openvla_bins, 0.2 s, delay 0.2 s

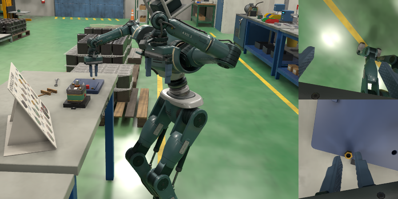R -365 -163 2163, -3 95 32, -88 13 -46, 22. L 32 -87 1250, -2 95 32, -58 -27 76, 110. Base. Camera 623, 3 -94 -33

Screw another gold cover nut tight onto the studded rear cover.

128 132 130 128 128 128 51 128 128 128 128 128 128 255 128 128 128
